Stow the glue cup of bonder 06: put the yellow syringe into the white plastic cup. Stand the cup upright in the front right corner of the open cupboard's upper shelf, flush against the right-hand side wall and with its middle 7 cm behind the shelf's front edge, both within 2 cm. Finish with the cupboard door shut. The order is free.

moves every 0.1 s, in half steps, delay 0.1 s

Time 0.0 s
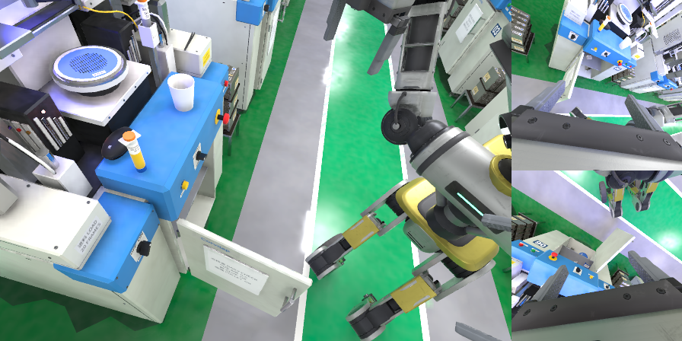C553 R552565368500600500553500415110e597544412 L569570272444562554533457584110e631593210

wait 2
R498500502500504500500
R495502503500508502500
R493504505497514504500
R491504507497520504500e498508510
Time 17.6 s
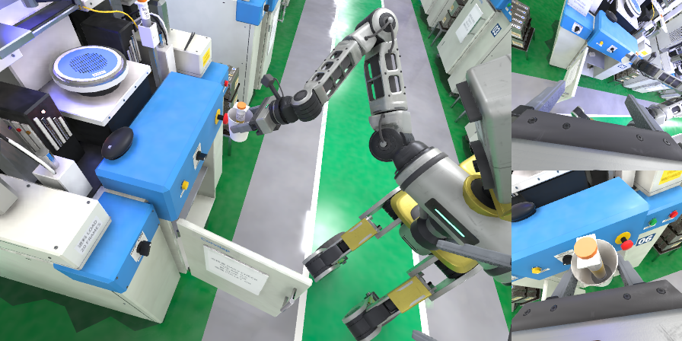C553 R503638393427562530538500593064e588579428 L569590272444562554533457584110e632611209

R500536500e500538500 L500536500e500536500
R500536500e500538498 L500536500e500536500
R500536500e500538498 L500536500e500538500
R500536500e500538498 L500536500e500538500
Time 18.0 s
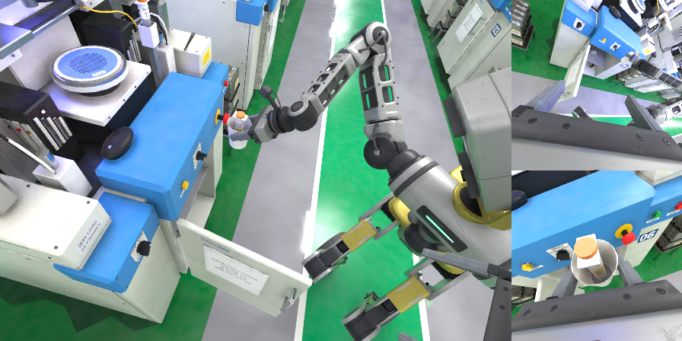C553 R503647393427562530538500593064e588587428 L569599272444562554533457584110e632620209

R500540500e498540500 L500540500e500540500
R500540500e498538500 L500540500e500540500
R500538500e500536500 L500538500e500538500
R500534500e500536498 L502536500e500536500
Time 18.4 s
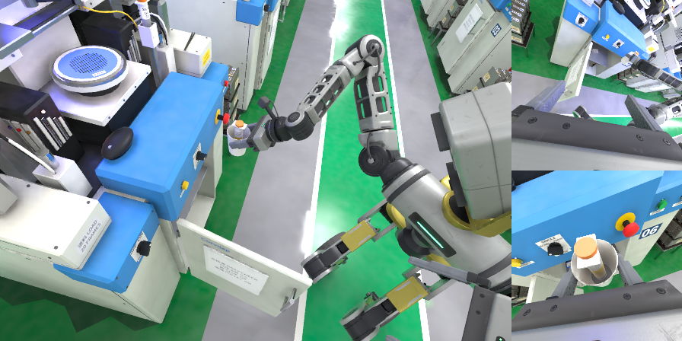C553 R502656393427562530538500593064e588597428 L569608272444562554533457584110e632630209

R500534500e500538498 L500536500e500536500
R500536500e500538500 L500536500e500538500
R500536500e500538500 L500536500e500536500
R500538500e500538500 L500538500e500538500
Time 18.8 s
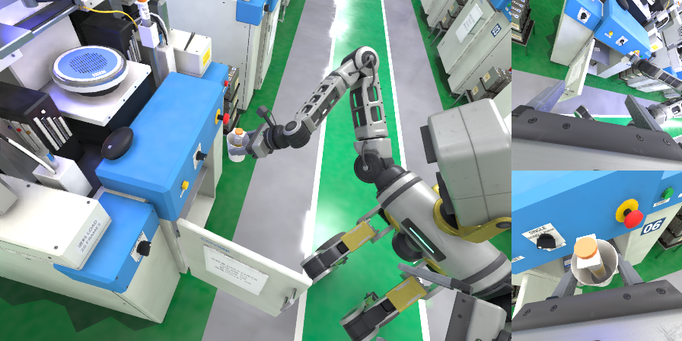C553 R502663393427562530538500593064e588604428 L569615272444562554533457584110e632636209

R500538500e500538500 L500538500e500538500
R500538500e500538500 L500538500e500538500
R502538500e500538500 L500538500e500538500
R502536500e500536498 L500536500e500536500
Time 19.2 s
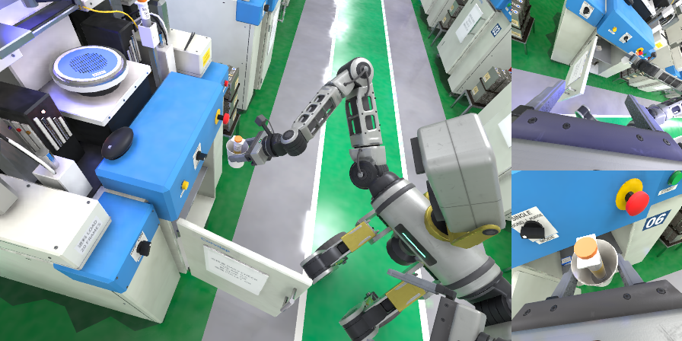C553 R502672393427562530538500593064e588612428 L569623272444562554533457584110e632645209

R500534500e500536498 L500534500e500536500
R500530500e502536498 L500530500e498534502
R500522500e505532497 L500524500e497528504
R500512500e504520499 L500514500e498516502
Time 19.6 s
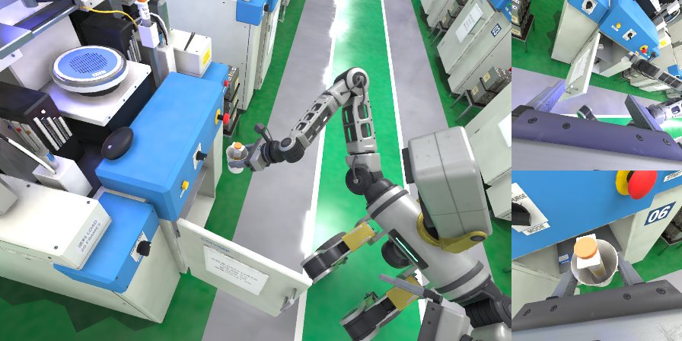C553 R503679393427562530538500593064e588622427 L569631272444562554533457584110e631654210

hold
hold
hold
hold
hold
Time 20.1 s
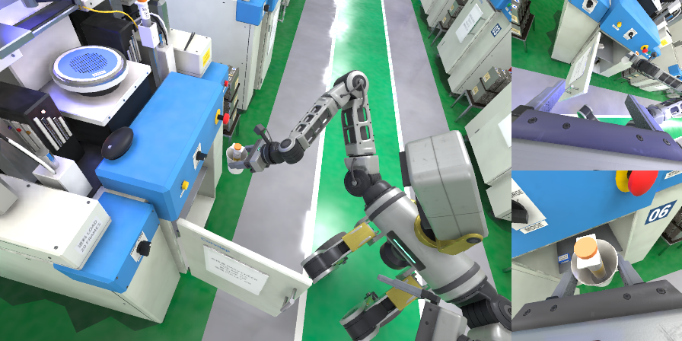C553 R503680393427562530538500593064e589622427 L569632272444562554533457584110e631654210

R500522500500504500500
R500548500502508500500
R500576502502512500500 L500500500
R502592502500516500500e429542498
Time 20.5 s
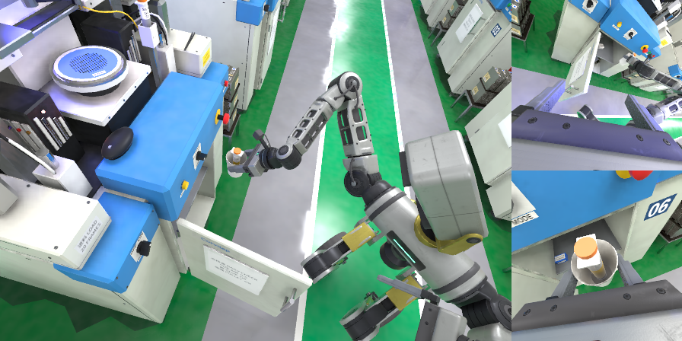C553 R502687393428561533542500591064e585624427 L569632272444562554533457584110e631654210

R502602502500518500500e421558497
R502602500500518500500
R500604500500518500500
R499602504500518500500
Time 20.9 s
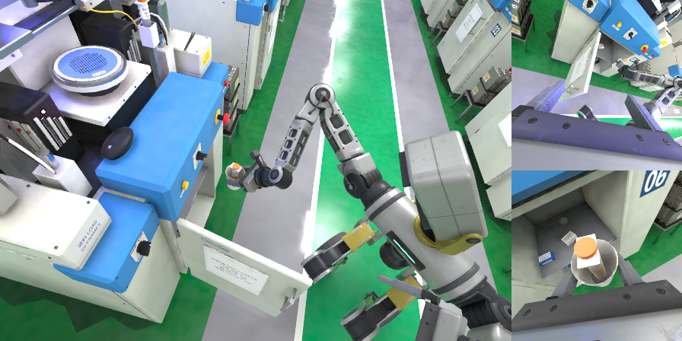C553 R503709394433561542553500585064e568637427 L569632272444562554533457584110e631654210

R492600511500518500500
R482594523500520500500
R465578541500522500500e510634504
R447556552500522500500e509592495
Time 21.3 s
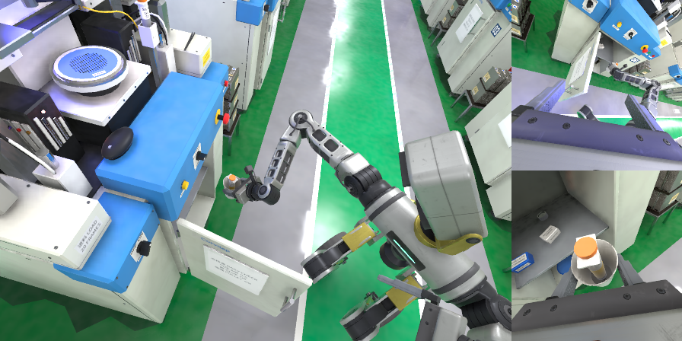C553 R500730398441562552566499575064e561668430 L569632272444562554533457584110e631654210

R434532558500518500500e500552490
R427516561500516500500
R421506558500514502500
R420506554500512502500
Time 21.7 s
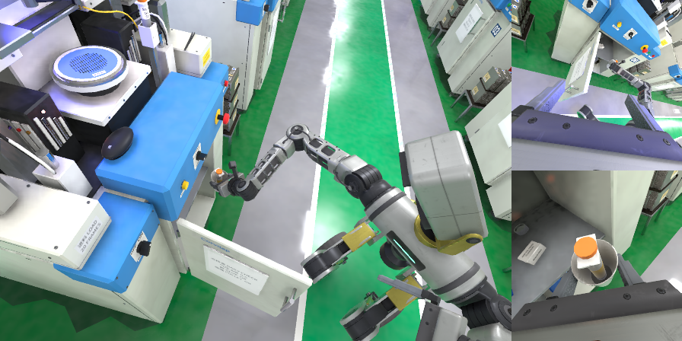C553 R483737412450562561577499564064e561687427 L569632272444562554533457584110e631654210

R421506548500512502500e477538466
R422504544500510500500e464520460
R420502541500510500500e457510452
R420502539500508502500e452502447
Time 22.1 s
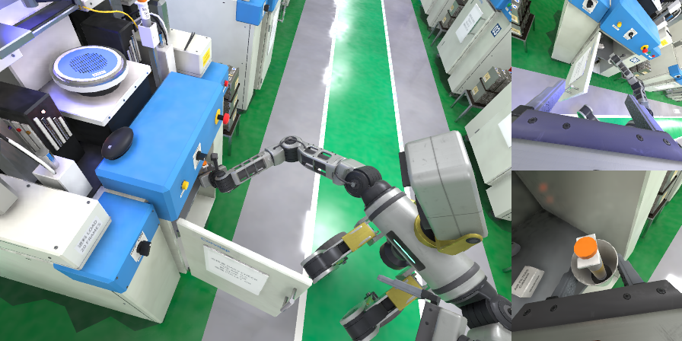C553 R469739422456562565582498557064e557693421 L569632272444562554533457584110e631654210

R429502539499506504500e454496450
R441502539499506504500e461490453
R460504536e471488467
R474504532e483488483
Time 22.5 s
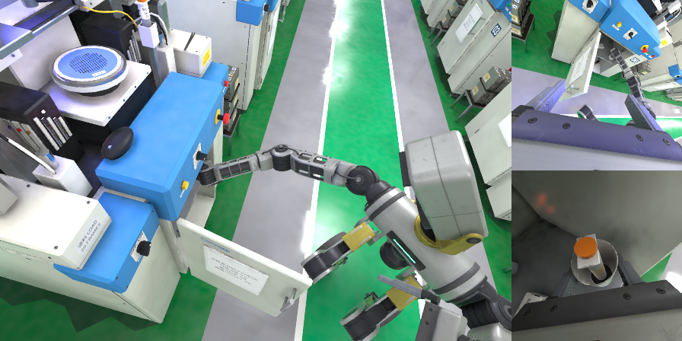C553 R455741430460562568585499552064e547693409 L569632272444562554533457584110e631654210

R486508524e489494490
R492512513e491500490
R497508506e496498497
R500504502500500500500
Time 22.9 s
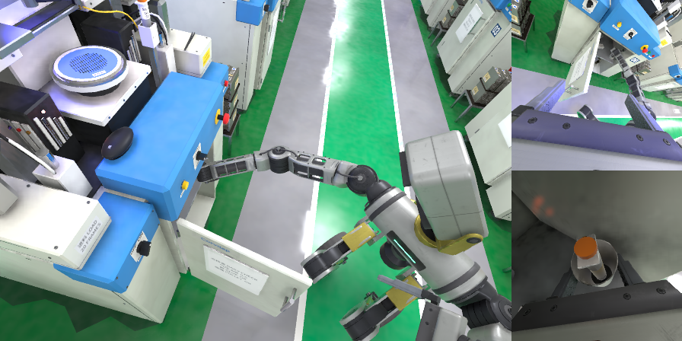C553 R452743434459561567585500552064e544692405 L570632272444562554533457584110e631654210

hold
hold
R500504502500500498510
hold
hold
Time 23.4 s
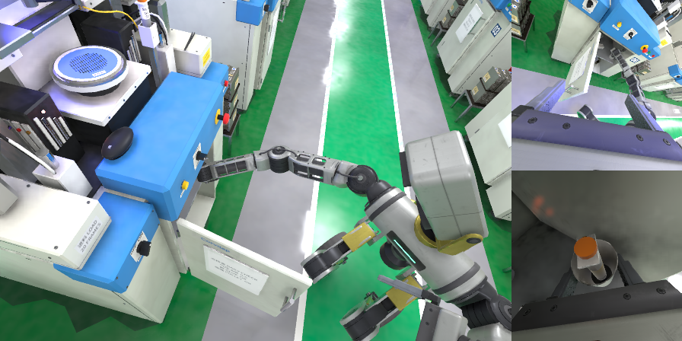C553 R452743434459561567585500552066e544691405 L570632272444562554533457584110e631654210

hold
R506496491
R514496476
R526494464e512486526
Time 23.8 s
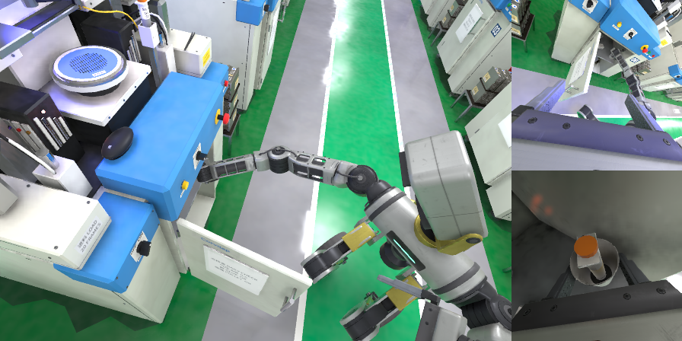C553 R453743433459561567585499552074e545691407 L569632272444562554533457584110e631654210

R534494453500498500500
R545492451498494500500
R559492449498486498500
R573488451496480497500
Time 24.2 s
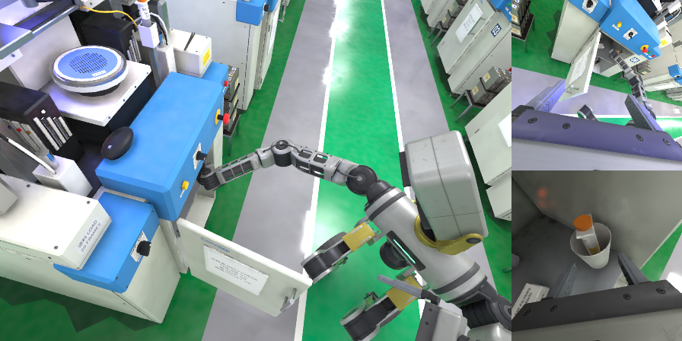C553 R460742424457562566584500554074e548688413 L569632272444562554533457584110e631654210

R581486453496476497500
R581480453497474495500
R581478453497474495500
R579474452497476495500
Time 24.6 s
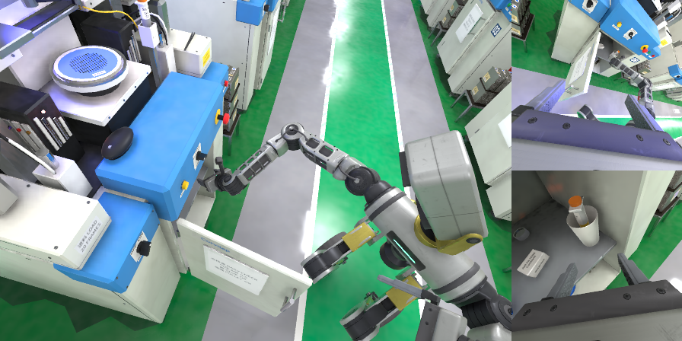C553 R479738412446564555571499570074e559674428 L569632272444562554533457584110e631654210

R577472452497478495500
R565476460497482495500
R549482472496486497500
R529490483498492498500
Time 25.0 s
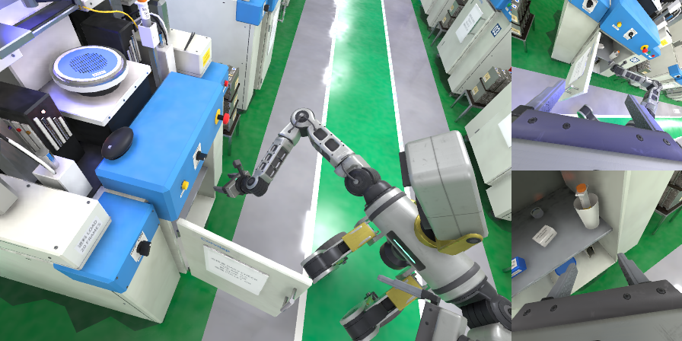C553 R493733403441566546561499580074e563666431 L569632272444562554533457584110e631654210

R512496492
hold
hold
R501486482500492500460
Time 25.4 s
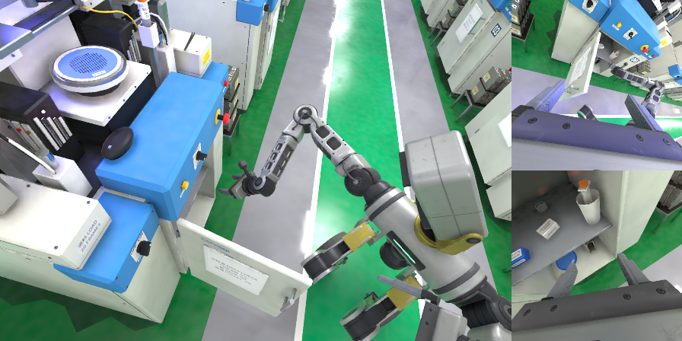C553 R497732401440567543558499582074e564664432 L569632272444562554533457584110e631654210

R505470460500482500460
R510452439500474498460
R513444423500470498460
R512438415500466498500
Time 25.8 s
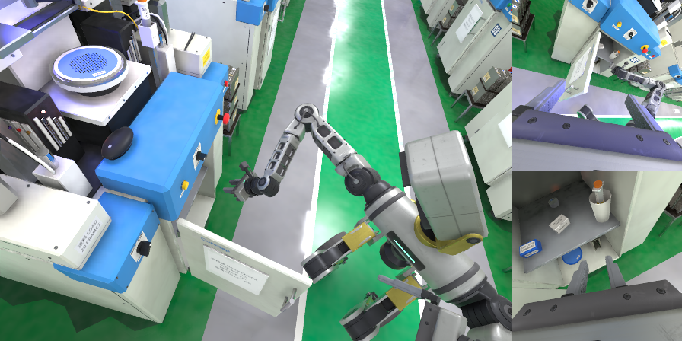C553 R498726393435567536548499588032e565662433 L569632272444562554533457584110e631654210

R514438413499464496500
R514436413499464496500
R514436415500466498500
R514438413500466498500
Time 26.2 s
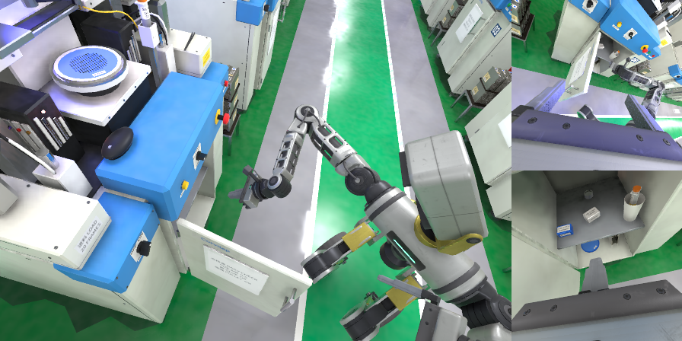C553 R501712374430569518523498597000e564664432 L569632272444562554533457584110e631654210

R514438413500464498500
R514438413498464498500
R516438414498466498500
R516438414500466498500
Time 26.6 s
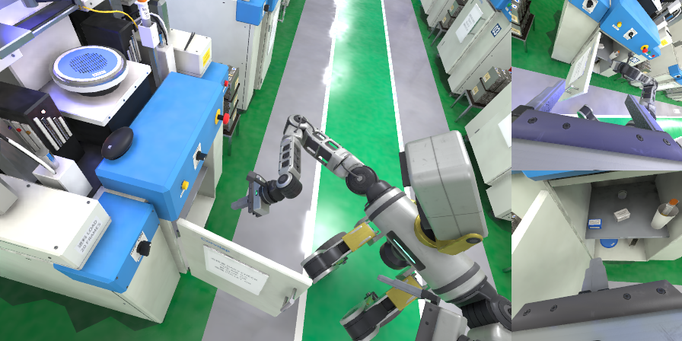C553 R505696353429570496493498600000e553675423 L569632272444562554533457584110e631654210

R514440413500464498500
R509446410501464496500e446514424
R503454407501466496500
R492468401498466498500
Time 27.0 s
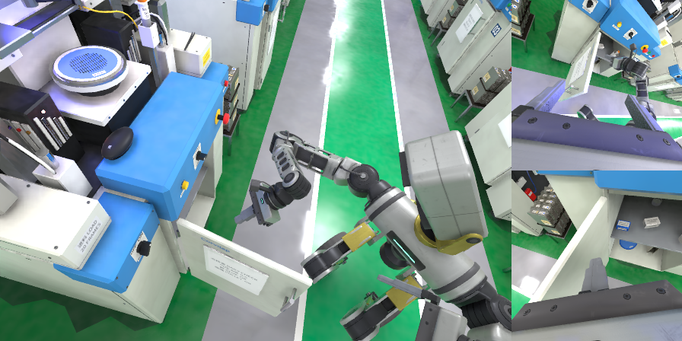C553 R508685336433572480470498595000e544679410 L569632272444562554533457584110e631654210

R482482400498466498500
R474500402498468498500
R470516412498472500500
R476538439498480500500
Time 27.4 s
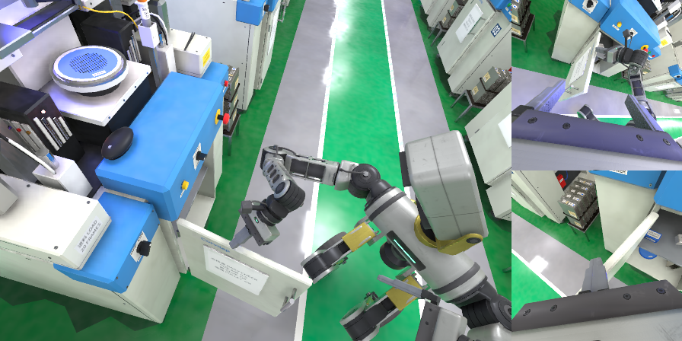C553 R504680314442574464447499585000e536681393 L569632272444562554533457584110e631654210

R487554467500490500500
R494556487500496500500
R498546498
R500526502
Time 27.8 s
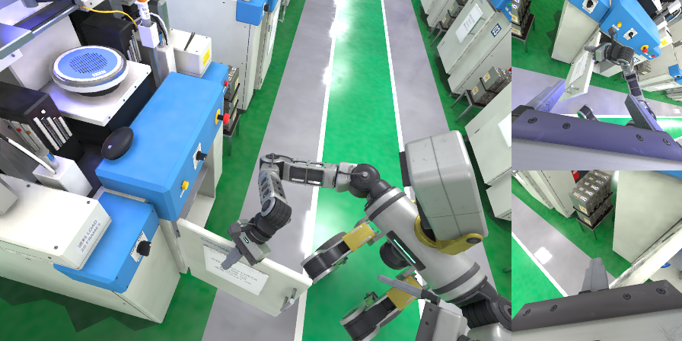C553 R501691305447574459438499579000e536686391 L569632272444562554533457584110e631654210

hold
hold
hold
R507500517
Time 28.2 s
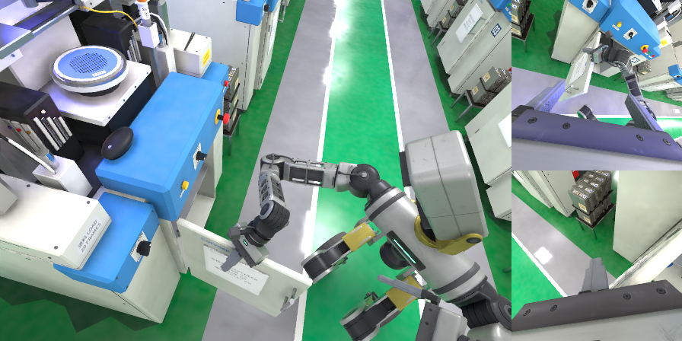C553 R501693305446574459439500579000e536687391 L569632272444562554533457584110e631654210

R514500535500502500500
R520500550500506500500
R525500559500510500500
R527502567500514498500
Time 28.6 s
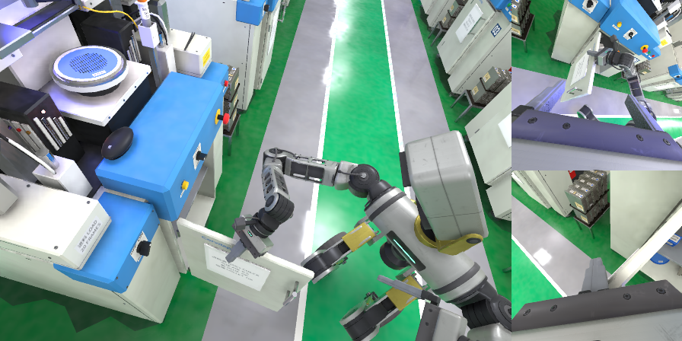C553 R504693313445573460441500581000e538686398 L569632272444562554533457584110e631654210

R523502569500514498500
R516500572502516498500
R510502573503518496500
R504500572503518494500
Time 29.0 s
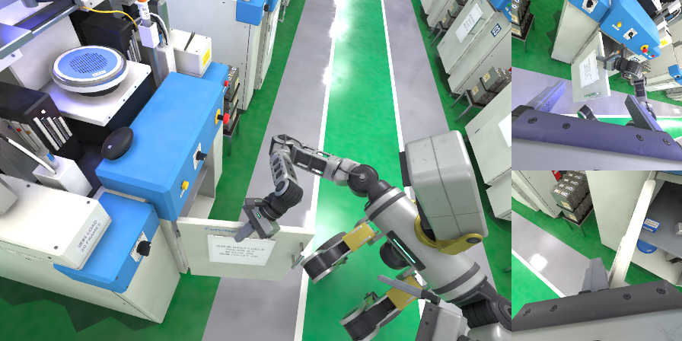C553 R509693330441574468452500588000e547680414 L569632272444562554533457584110e631654210

R500500573503518494500
R492502574503518496500
R488504573503518496500
R486504573500518498500
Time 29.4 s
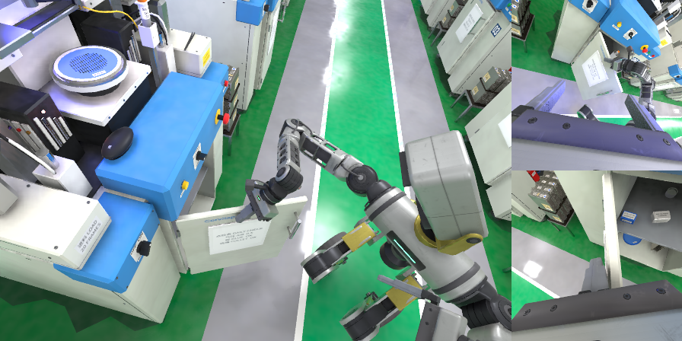C553 R508694346440577478464500593000e557670426 L569632272444562554533457584110e631654210

R484506572500520502500
R482508574499520506500
R482508574498520510500e568436532
R479506576498520512500
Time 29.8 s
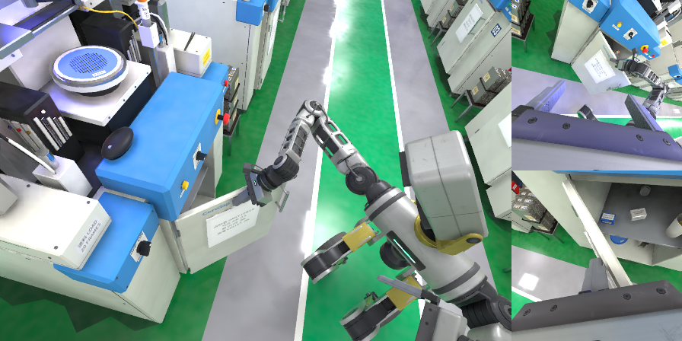C553 R504695360435575485476500597000e567659434 L569632272444562554533457584110e631654210

R476504571498518512500
R471502566498516512500
R466500561500516514500
R464498557500514514500
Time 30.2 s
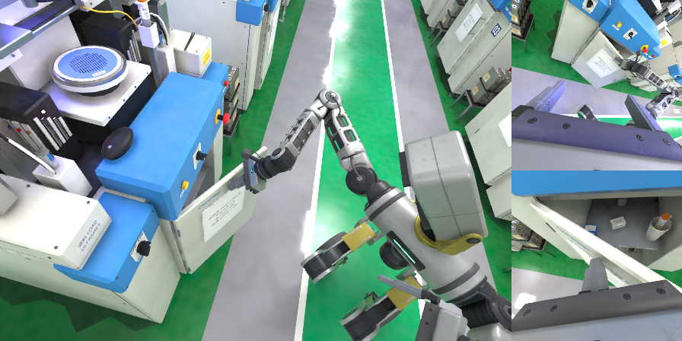C553 R498696377426567494491499600000e581648438 L569632272444562554533457584110e631654210

R465498551500510512500
R466498545500508510500
R465500537499508508500
R466500531499506508500
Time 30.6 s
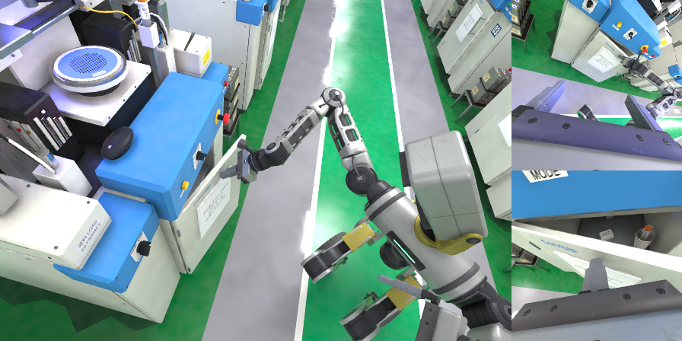C553 R491696386421562498497499600000e583647438 L569632272444562554533457584110e631654210

R471500528501506506500
R474498522501504504500
R474500520499504504500
R479502517
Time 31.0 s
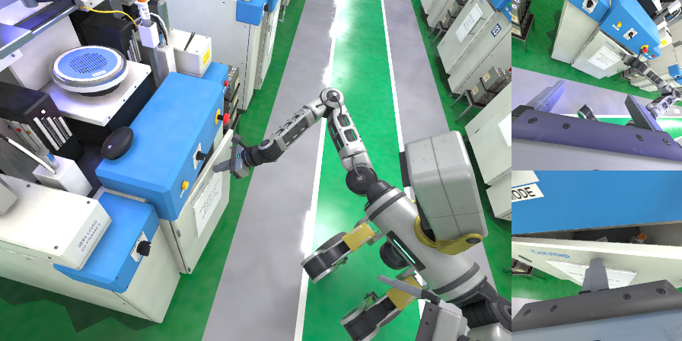C553 R485695392419558501501499600000e582648438 L569632272444562554533457584110e631654210

R482500513500502502500
R482498511502502502500
R482500511
R484500510500500502500
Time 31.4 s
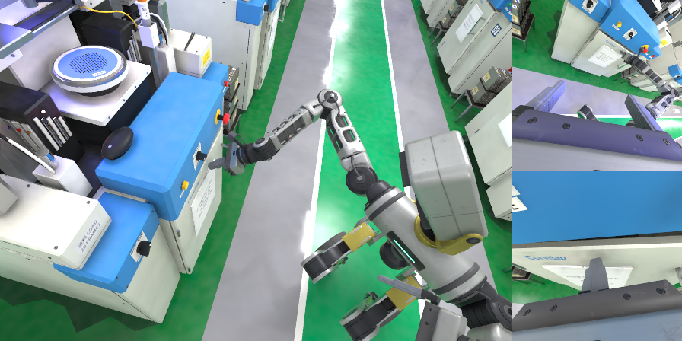C553 R480695395418557503503499600000e580649438 L569632272444562554533457584110e631654210

R489500506500500502500
R493500505
hold
hold
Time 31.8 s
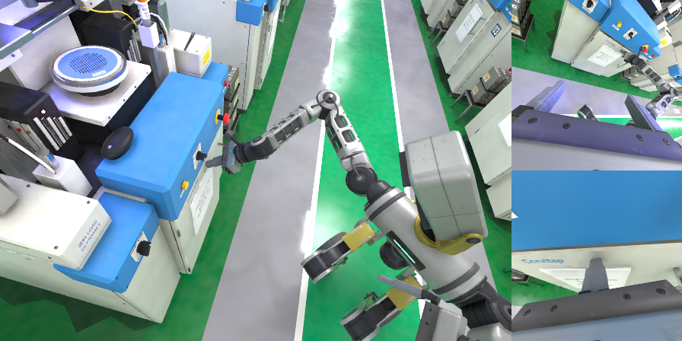C553 R478696396417556503503500600000e579650438 L569632272444562554533457584110e631654210

hold
R521500493
R545500485500500500540
R567500477500500500540
R580506469500502500540
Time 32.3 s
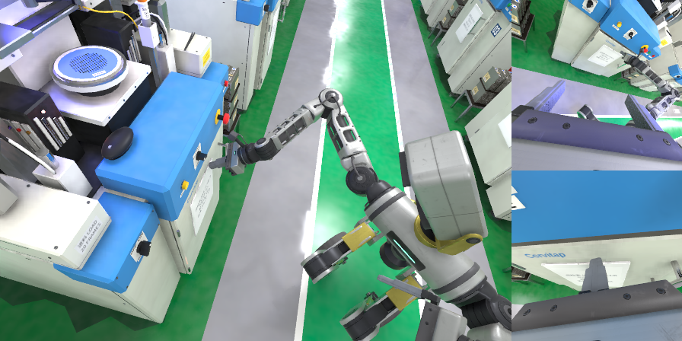C553 R485695394417556503503500600025e584647439 L569632272444562554533457584110e631654210

R570506471500500500540
R548506480500500500540
R524504490500500500531
hold
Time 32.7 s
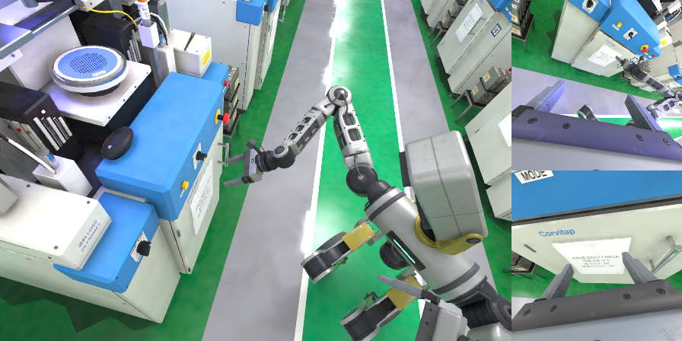C553 R497697389417556503503500600089e588646439 L569632272444562554533457584110e631654210

R500500500
hold
hold
hold
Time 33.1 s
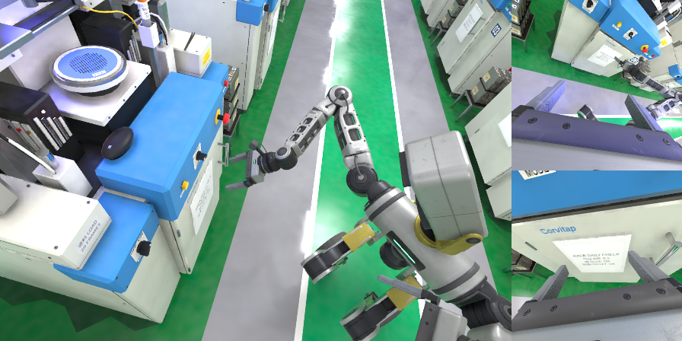C553 R498697388417556503503500600110e589645439 L569632272444562554533457584110e631654210

hold
hold
hold
hold
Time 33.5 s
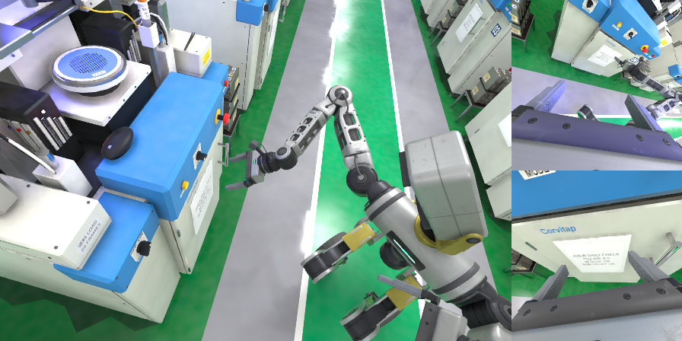C553 R498697388417556503503500600110e589645439 L569632272444562554533457584110e631654210

done
